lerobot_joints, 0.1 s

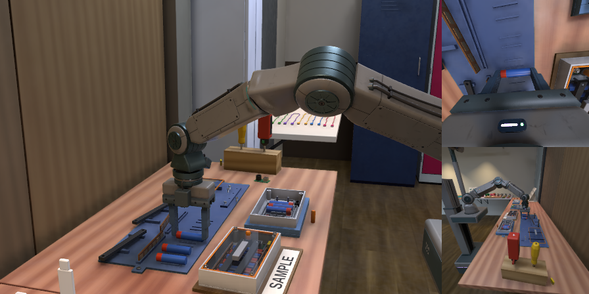R joints -19 62 -44 74 44 62 66, 686 -55 21, 0 0 -100, -99 11 0, 64. Torso joints 506. Base. Camera 399 915 470, 21 -95 -24, -98 -21 0
{"j1.pos": -18.8, "j2.pos": 62.0, "j3.pos": -44.3, "j4.pos": 73.6, "j5.pos": 44.0, "j6.pos": 61.8, "j7.pos": 65.8, "grip.pos": 58, "t1.pos": 506.0, "forward.pos": 0.0, "left.pos": 0.0, "turn_left.pos": 0.0}

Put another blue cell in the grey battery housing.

{"j1.pos": -19.0, "j2.pos": 61.0, "j3.pos": -44.6, "j4.pos": 73.8, "j5.pos": 43.4, "j6.pos": 62.5, "j7.pos": 66.0, "grip.pos": 49, "t1.pos": 506.1, "forward.pos": 0.0, "left.pos": 0.0, "turn_left.pos": 0.0}
